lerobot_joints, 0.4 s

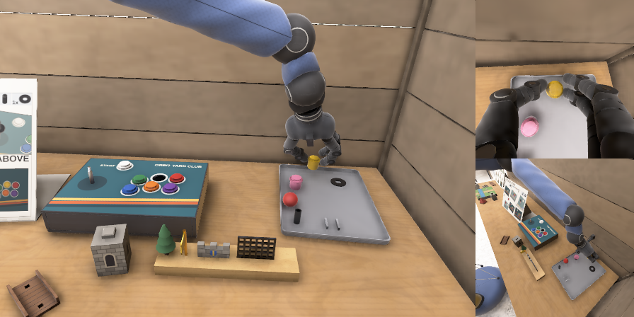R joints 81 40 113 86 49 -32 -68, 266 -1129 63, 17 -53 -83, -80 -56 20, 27, tips 0 -25 176, 15 24 178, -15 25 178. Torso joints 795. Base. Camera -149 -472 443, 65 -60 -47, -67 -74 3
{"j1.pos": 81.4, "j2.pos": 40.2, "j3.pos": 113.1, "j4.pos": 86.2, "j5.pos": 49.2, "j6.pos": -32.4, "j7.pos": -67.6, "grip.pos": 18, "thumb_x.pos": 0.0, "thumb_y.pos": -25.0, "thumb_z.pos": 176.5, "index_x.pos": 15.2, "index_y.pos": 23.5, "index_z.pos": 177.7, "middle_x.pos": -15.2, "middle_y.pos": 25.3, "middle_z.pos": 178.0, "t1.pos": 794.8, "forward.pos": 0.0, "left.pos": 0.0, "turn_left.pos": 0.0}

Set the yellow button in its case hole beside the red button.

{"j1.pos": 87.4, "j2.pos": 32.0, "j3.pos": 107.3, "j4.pos": 97.8, "j5.pos": 51.0, "j6.pos": -30.6, "j7.pos": -66.0, "grip.pos": 7, "thumb_x.pos": 0.0, "thumb_y.pos": -22.9, "thumb_z.pos": 176.0, "index_x.pos": 15.2, "index_y.pos": 23.2, "index_z.pos": 176.9, "middle_x.pos": -15.2, "middle_y.pos": 22.0, "middle_z.pos": 177.2, "t1.pos": 794.9, "forward.pos": 0.0, "left.pos": 0.0, "turn_left.pos": 0.0}
